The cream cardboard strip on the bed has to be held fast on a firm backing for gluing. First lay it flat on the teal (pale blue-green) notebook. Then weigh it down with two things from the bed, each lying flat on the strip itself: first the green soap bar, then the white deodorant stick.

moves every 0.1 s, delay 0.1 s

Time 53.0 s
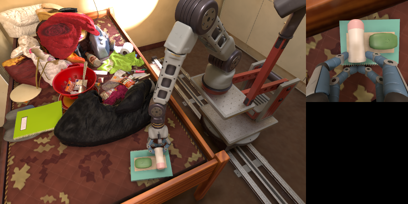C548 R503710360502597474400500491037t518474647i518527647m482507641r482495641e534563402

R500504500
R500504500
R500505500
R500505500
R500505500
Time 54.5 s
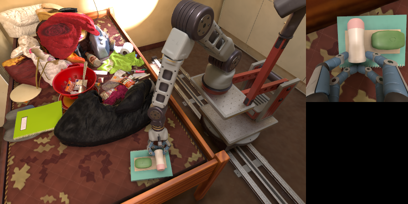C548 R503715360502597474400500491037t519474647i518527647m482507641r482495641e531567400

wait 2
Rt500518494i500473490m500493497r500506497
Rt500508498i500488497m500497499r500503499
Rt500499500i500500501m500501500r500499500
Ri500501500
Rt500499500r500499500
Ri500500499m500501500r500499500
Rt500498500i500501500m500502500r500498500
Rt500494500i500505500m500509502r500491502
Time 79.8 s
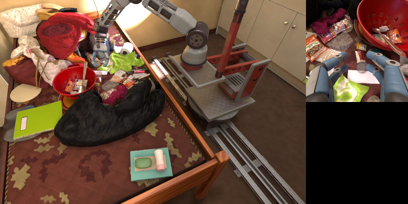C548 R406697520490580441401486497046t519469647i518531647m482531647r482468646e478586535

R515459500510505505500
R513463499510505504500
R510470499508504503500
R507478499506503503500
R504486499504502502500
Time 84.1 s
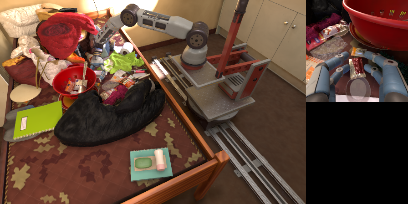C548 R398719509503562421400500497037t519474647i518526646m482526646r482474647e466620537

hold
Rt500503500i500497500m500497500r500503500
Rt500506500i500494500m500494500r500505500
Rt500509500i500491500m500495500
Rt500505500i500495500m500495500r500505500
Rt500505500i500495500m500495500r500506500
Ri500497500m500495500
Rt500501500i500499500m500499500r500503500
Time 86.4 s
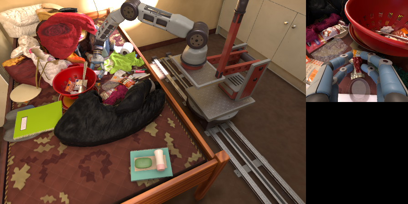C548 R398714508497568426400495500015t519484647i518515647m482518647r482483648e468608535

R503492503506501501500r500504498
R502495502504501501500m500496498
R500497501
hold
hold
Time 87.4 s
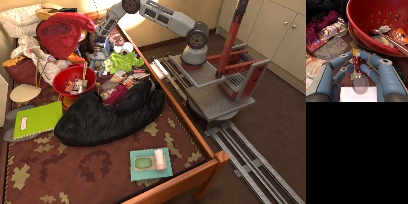C548 R399710510493574433400492502015t519484647i518515647m482516646r482484647e471600533

R496499518505503497500
R494499525506505496500
R494499530508506495500
R495500532508506496500
R496500531508506497500
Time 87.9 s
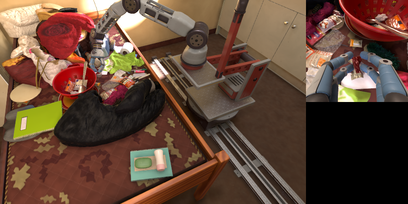C548 R397710520493580440400498508015t519484647i518515647m482516647r482484647e472600536

R498504528507505498500
R499509523505504499500
R500513514503502499500
R500514504502501500500
R500511496m500498499
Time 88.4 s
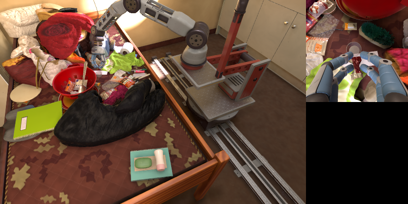C548 R396713534492586449401500516015t519484647i518515647m482516647r482484647e472602540

R500505492
R500501492
R500499493
R500500495
hold
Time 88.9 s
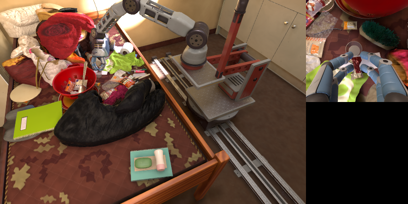C548 R396716531492586450401500516015t519484647i518515647m482516647r482484647e472602538

hold
Rm500498499
hold
R500500499
R500500498
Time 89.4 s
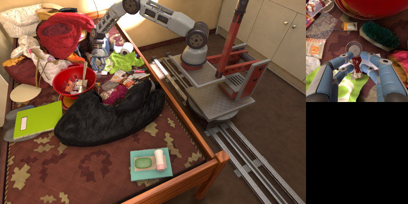C548 R396716530492586450401500516015t519484647i518515647m482516646r482484646e471602538

R500499498
R500499498
R500498499
R500496501
R500492502498500500500
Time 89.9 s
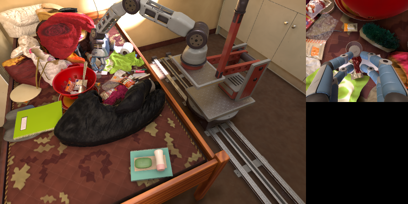C548 R396716529492586450401500516015t519484647i518515647m482516646r482484646e472602538

R500488501496499501500
R501488494493497502500
R503491484491495504500
R504497475491495505500
R504500471491494507500
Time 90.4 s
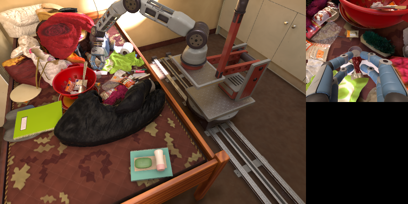C548 R397711526491581443401498512015t519484647i518515647m482516646r482484646e472600539

R504502470492494507500
R504503471493495506500
R503505475496496504500
R501509481499496502500
R499509488501497500500
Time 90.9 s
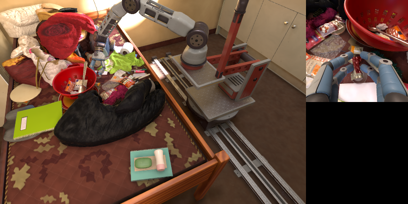C548 R399712511489573432401489504015t519484647i518515647m482516646r482484646e471600535

R499509493
R500506498
hold
hold
hold
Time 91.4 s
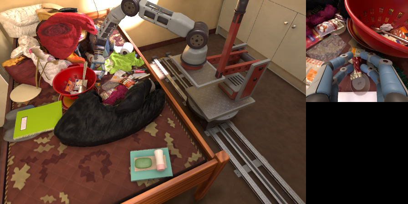C548 R398715508491573432401488501015t519484647i518515647m482516646r482484646e470603533

hold
R500501501m500498500
R500502502
R499503502
hold
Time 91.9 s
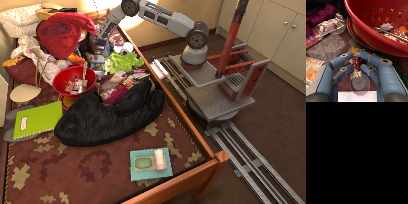C548 R398716508491573432401488501015t519484647i518515647m482516647r482484646e470603533

hold
hold
Rm500497499
Rt500499500i500501500m500498499r500502500
Rt500496500i500505500m500502499r500498500
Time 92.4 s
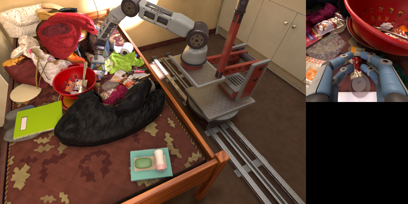C548 R398716509491573432401488501015t519484647i518515647m482516647r482484646e469604533

Rt500492500i500508500m500507500r500493500
Rt500490500i500511500m500511500r500488500
Rt500489500i500512500m500515499r500484499
Rt500492500m500511500r500489500
Rm500506500r500495500
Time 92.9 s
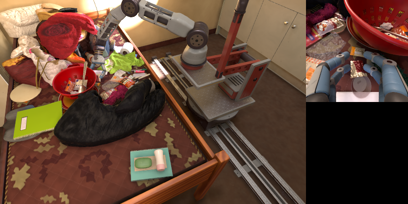C548 R398716508491573432401488501036t519474647i518526647m482526646r482473647e469604533

Rm500501500
Rm500499500r500501500
hold
hold
hold
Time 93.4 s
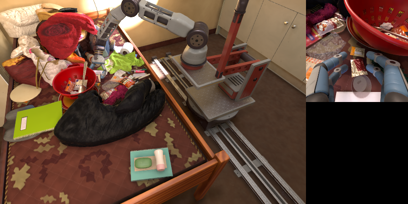C548 R398716508491573432401488501046t519469647i518531647m482531646r482468647e469604533

hold
hold
hold
hold
hold
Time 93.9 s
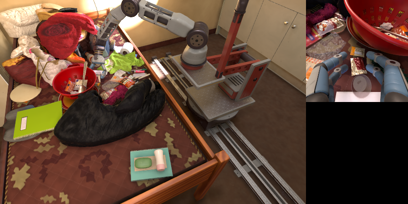C548 R398716508491573432401488501046t519469647i518531647m482531646r482469647e469604533

hold
hold
R500497502
R500493504
R501487507
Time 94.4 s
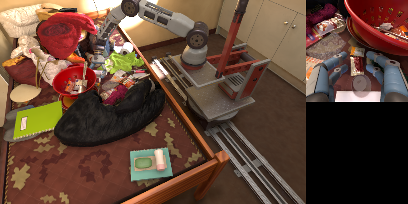C548 R398715509491573432401488501046t519469647i518531647m482531646r482469647e470603533

R502481509499500500500
R507476514501501500500
R514473518503502501500
R519467518507503502500
R520464514510503503500
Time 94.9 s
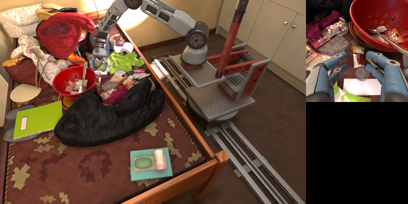C548 R402704516488575434401487503046t519469647i518531647m482531646r482469647e474594536

R519461509512504504500
R518460505513504505500
R515464502512504504500
R511471501510503503500
R507481501507503502500
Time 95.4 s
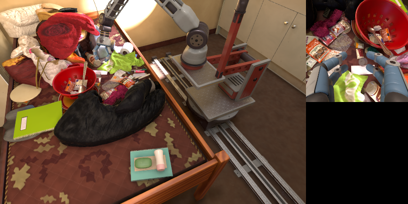C548 R411685520478585452403479507046t519469647i518531647m482531646r482469647e490568530

R504487500505502502500
hold
R501498500
hold
hold
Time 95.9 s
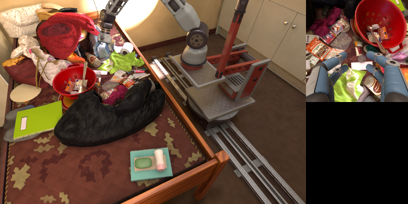C548 R412680520475587458403476508046t519469647i518531647m482531646r482469647e496562527

R499503499499500499500t500502500i500499500r500501500
R497506499498500499500t500505500i500495500m500496500r500505500
R495511499495499498500
R494515499493499498500m500496500
R491522499490499497500t500503499i500496499m500497499r500504499
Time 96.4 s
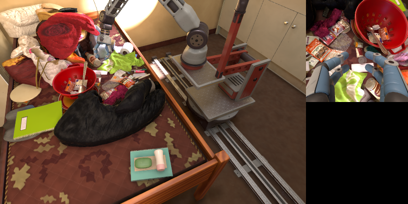C548 R411683520477586454403479508038t519473647i518527647m482528646r482472647e493564528

R489527499487499496500t500501500i500499500m500498500r500501500
R487533497485498495500
R485534494484498495500m500500501
R484535491485498494500t500499500
R483533488487498494500
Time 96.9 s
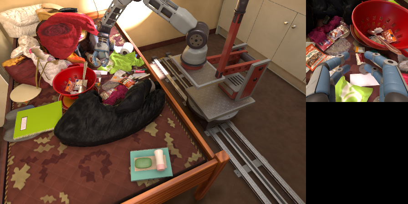C548 R405698517486574434401489509035t519475647i518526646m482526646r482474646e480584536

R484529484488497494500
R485526483490497495500
R488524486493498497500
R492522489495499498500
R496516493497500499500
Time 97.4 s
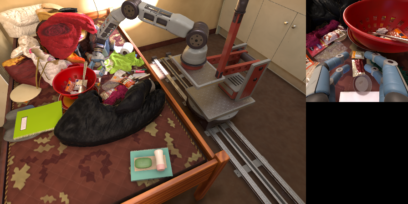C548 R398712509496562422400499505036t519474647i518526646m482526647r482474647e469609538

R498511496498501500500
hold
R500502500
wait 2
R500501500
R500503500
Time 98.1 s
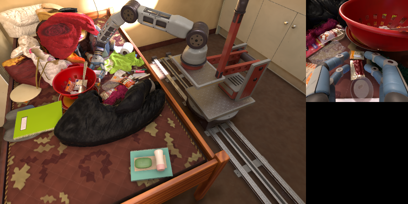C548 R397716508495560420400500506036t519474647i518526646m482526647r482474647e467615537

R500504500
R499505500
R499505500
R500505500
R500504500
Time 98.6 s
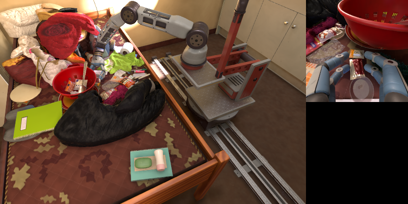C548 R397718508495560420400500506036t519474647i518526646m482526647r482474647e467617538

R500505500
R500505500
R500500500
hold
hold
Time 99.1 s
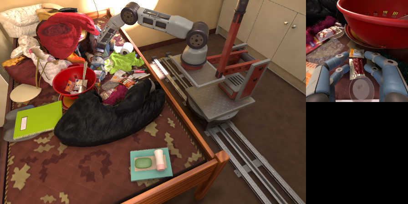C548 R397719508495560420400500506036t519474647i518526646m482526647r482473646e467618538

hold
hold
hold
Rt500503500i500497500m500497500r500503500
Rt500506500i500495500m500495500r500506500
Rt500505500m500495500r500509500
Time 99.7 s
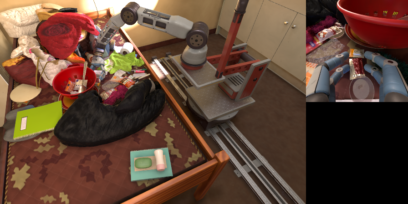C548 R397719508495560420400500506035t519474647i518525646m482526647r482474646e467617538

Rt500505500i500495500m500495500r500505500
Rt500505500i500495500m500495500r500505500
Ri500495500m500494500r500505500
Rt500501499i500498499m500496499r500504499
hold
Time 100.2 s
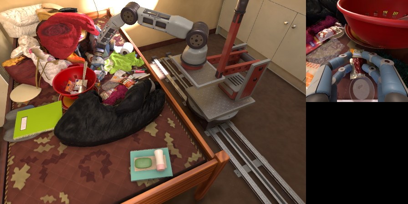C548 R397719508495560420400500506019t519483647i518518647m482520647r482480647e467617538

hold
hold
hold
hold
hold
R502499500501499500500
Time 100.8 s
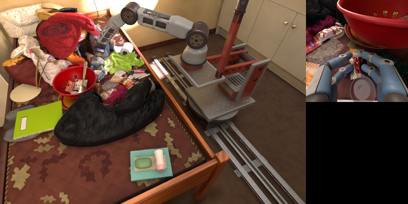C548 R397719508495560420400500506019t519482646i518517646m482518647r482482646e467617538

R503496500503499501500
R504492499505499502500
R504489498506499503500
R504487499507499504500
R503486502508498504500
